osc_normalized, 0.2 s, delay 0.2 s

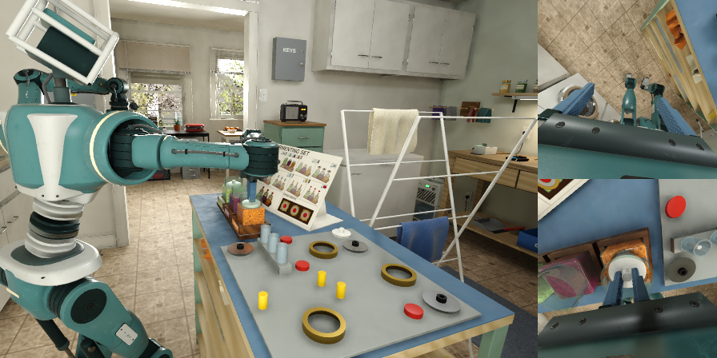R 443 -326 129, 0 0 -100, -65 -76 0, 16. L 352 221 288, 0 0 -100, 0 -100 0, 110. Base. Camera -434 -868 469, 85 46 -25, 48 -88 3

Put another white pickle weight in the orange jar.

[0.000, 0.000, 0.000, 0.000, 0.000, 0.000, 0.46, 0.000, 0.000, 0.000, 0.000, 0.000, 0.000, -1.00, 0.000, 0.000, 0.000]
